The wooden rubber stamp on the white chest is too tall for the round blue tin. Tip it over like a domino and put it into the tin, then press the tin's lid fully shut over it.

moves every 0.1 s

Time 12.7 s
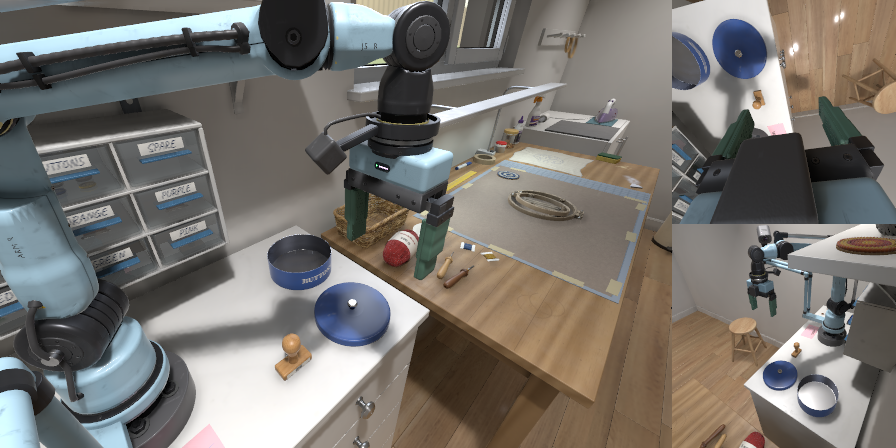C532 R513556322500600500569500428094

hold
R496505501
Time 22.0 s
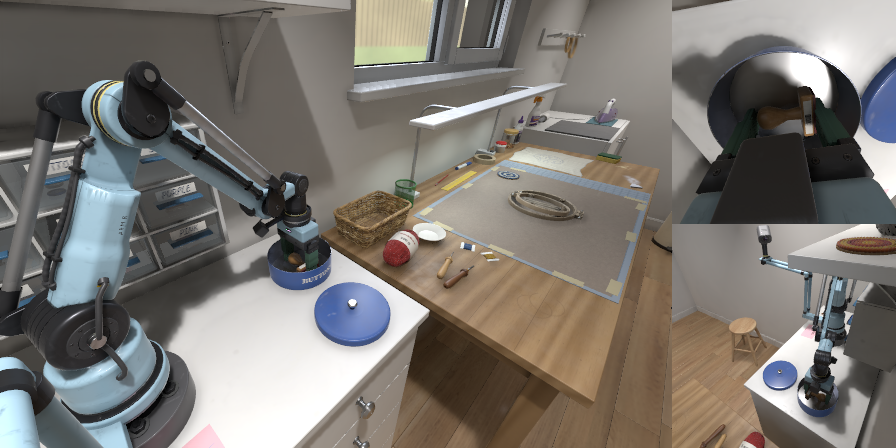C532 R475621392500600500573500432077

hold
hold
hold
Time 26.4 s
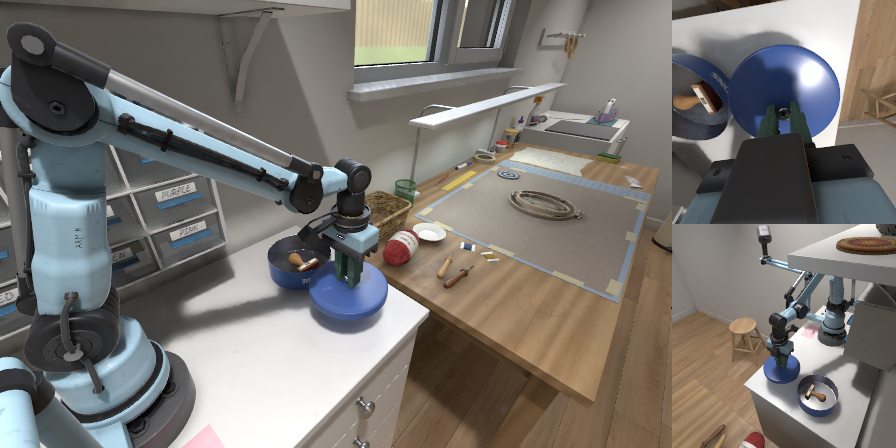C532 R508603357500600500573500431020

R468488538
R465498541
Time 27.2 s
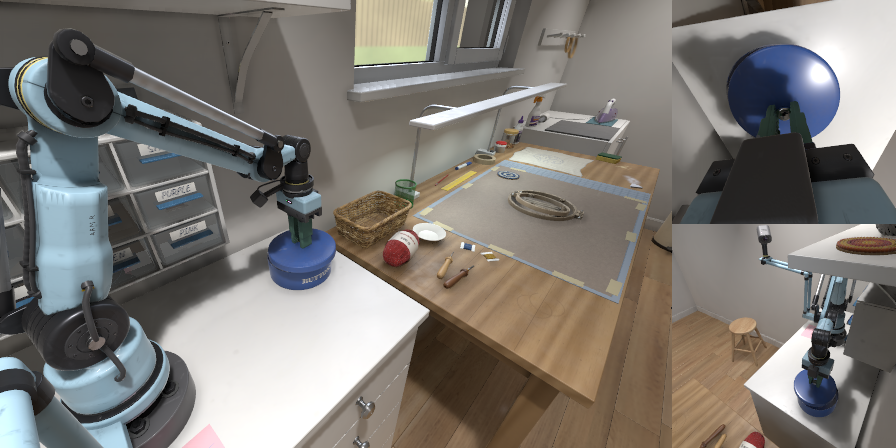C532 R476601390500600500573500432020

R491501511
hold
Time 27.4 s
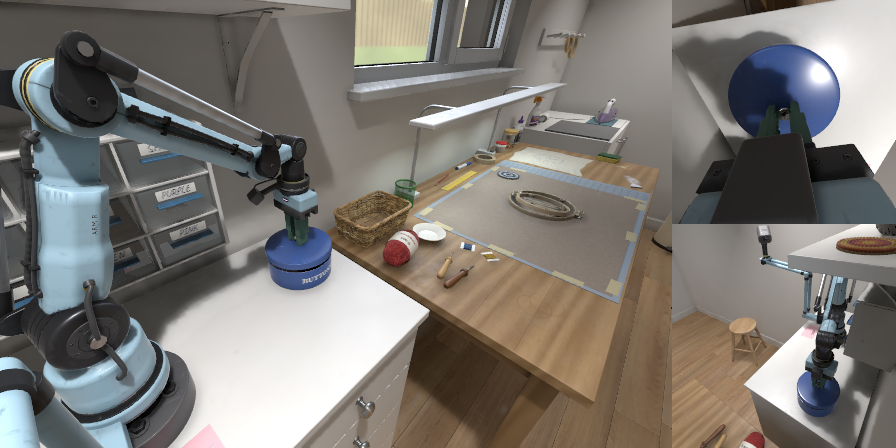C532 R475601392500600500573500432020

hold
R500500500
hold
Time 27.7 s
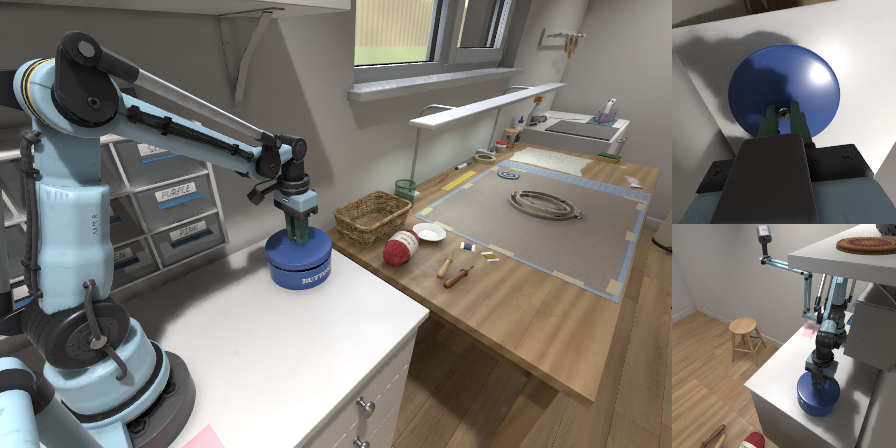C532 R475601392500600500573500432020

R500503500
R500509500
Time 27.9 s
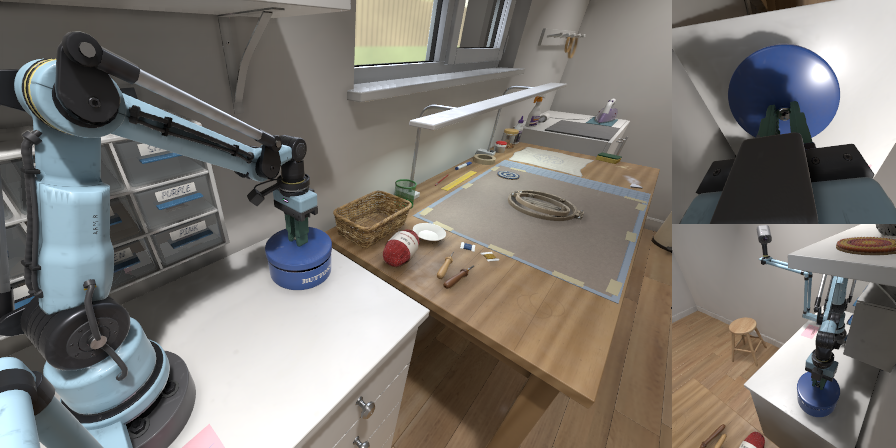C532 R475602392500600500573500432020

R500513500
R500512500
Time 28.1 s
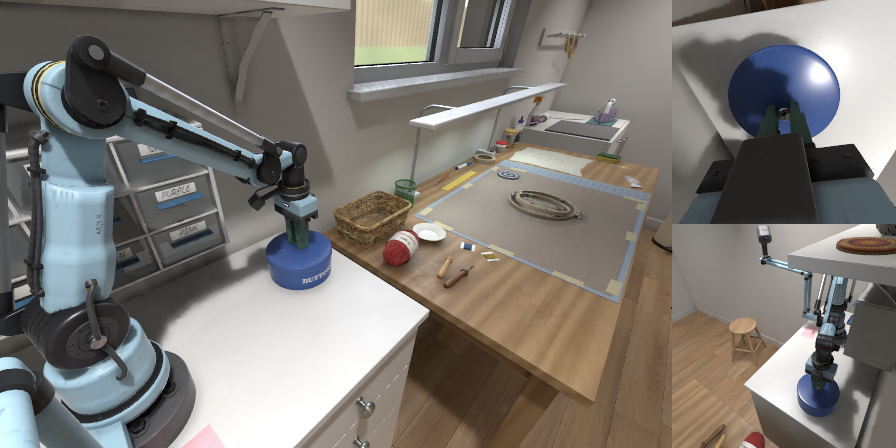C532 R475605392500600500573500432020

R500508500
R500507500
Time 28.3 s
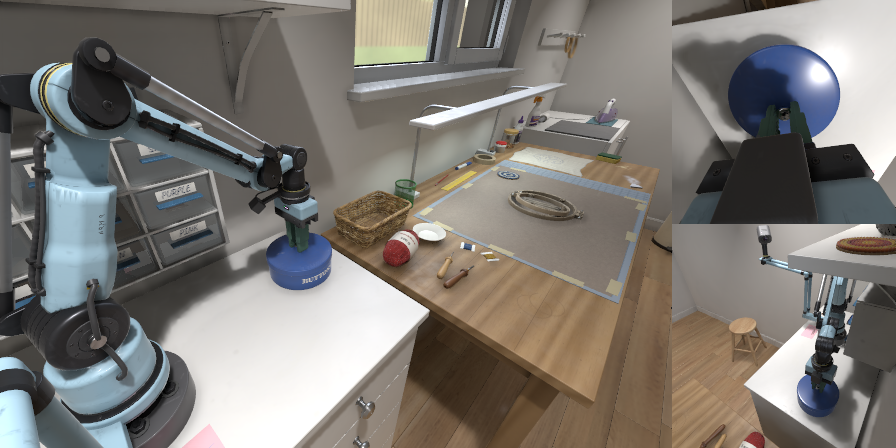C532 R475606392500600500573500432020

R500507500
R500507500
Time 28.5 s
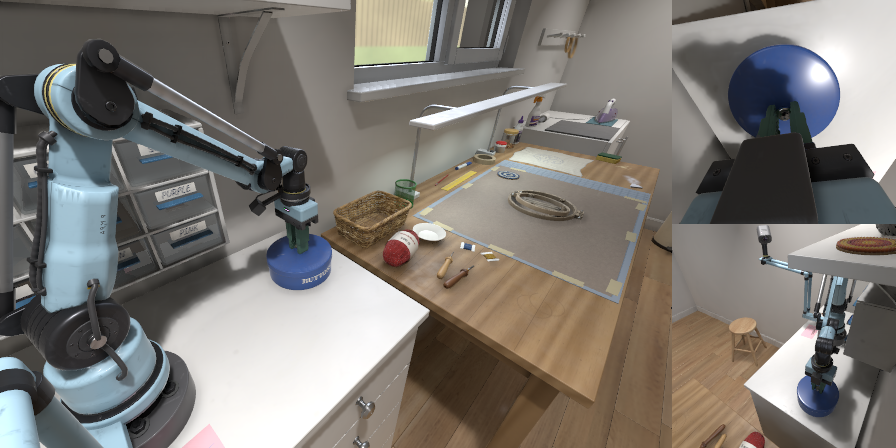C532 R475607392500600500573500432020

R500507500
hold
hold
R500501500500500500510
R500502500500500500507
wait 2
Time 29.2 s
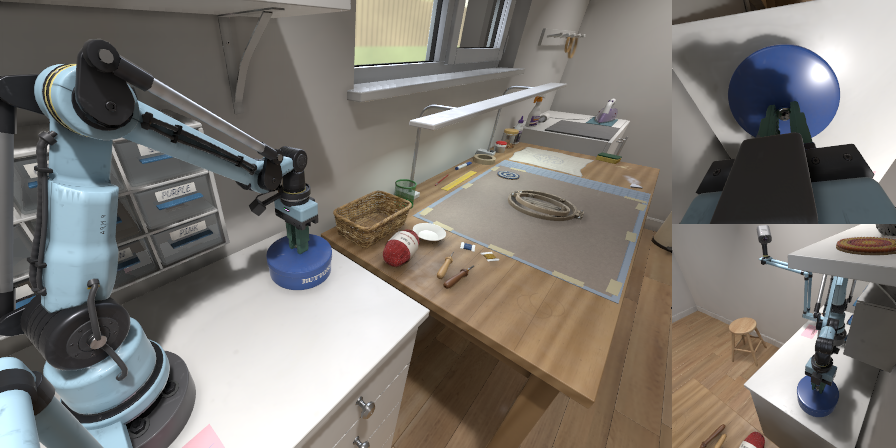C532 R475607392500600500573500432022

hold
R500499500
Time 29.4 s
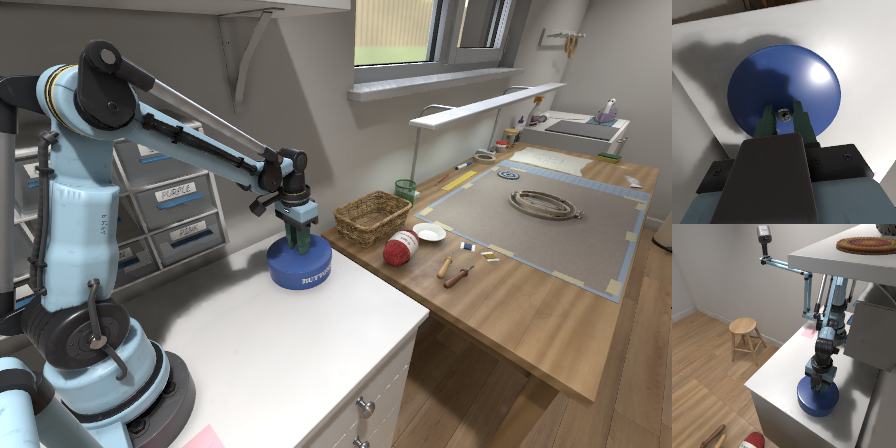C532 R475608392500600500573500432027

R500490500
R500478500500500500540
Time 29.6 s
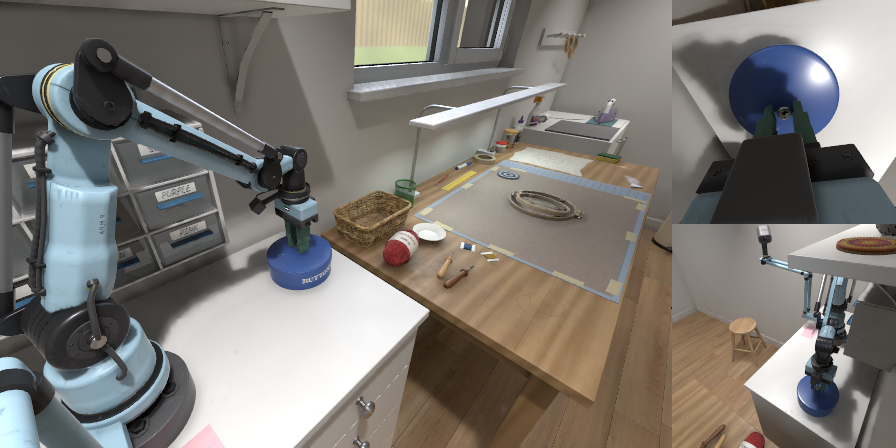C532 R475605392500600500573500432027

R500461500500500500540
R500450500500500500540
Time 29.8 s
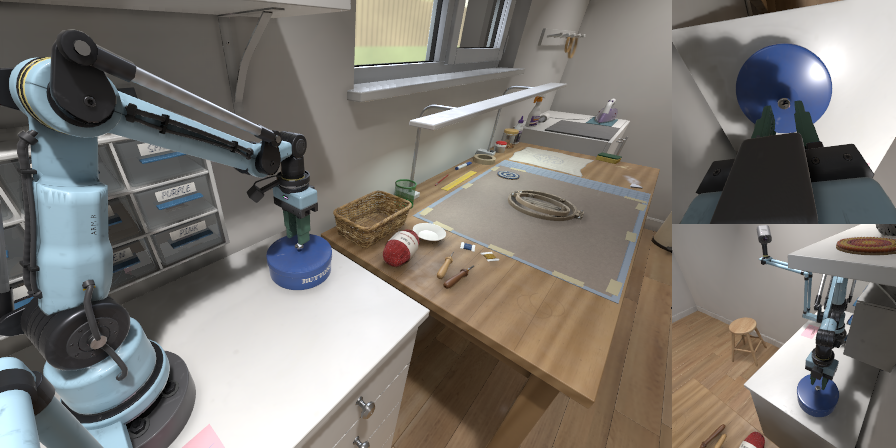C532 R475597392500600500573500432038

R500454500500500500540
R500466500500500499535
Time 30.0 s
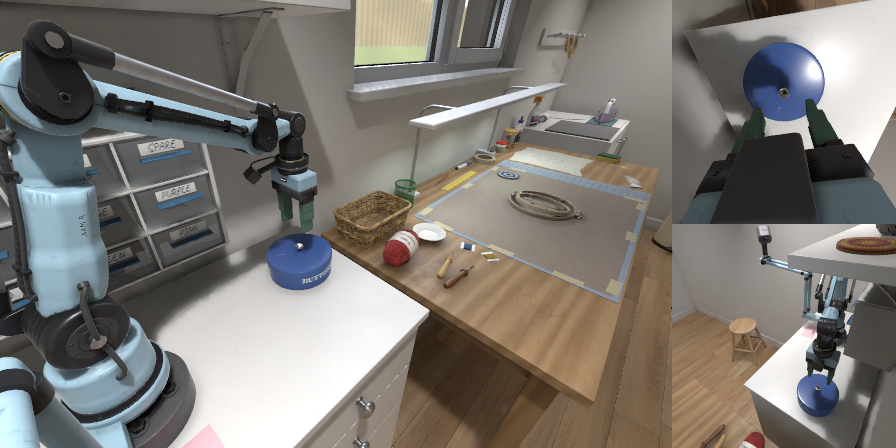C532 R475590392500600500573500432059

R500482500
hold
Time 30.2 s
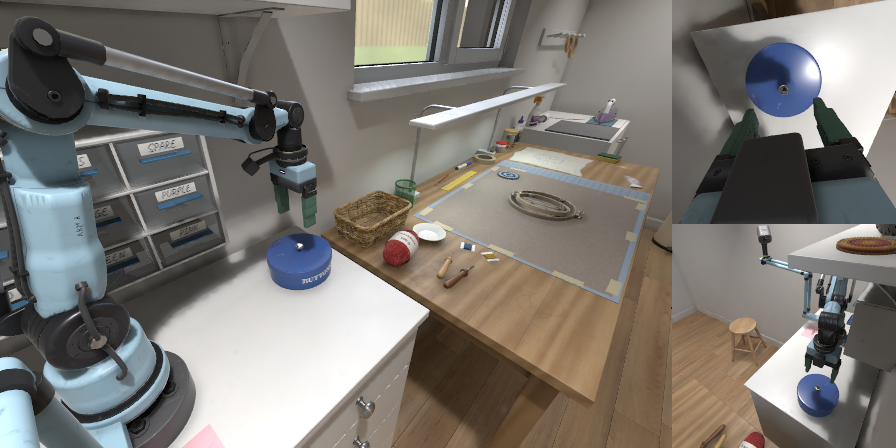C532 R475585392501600500573500432080

R500499500
hold
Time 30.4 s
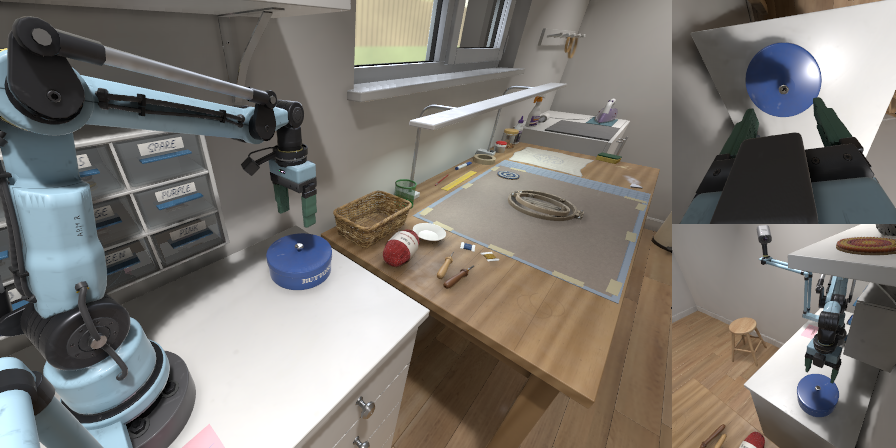C532 R475585392501600500573500432080

hold
hold
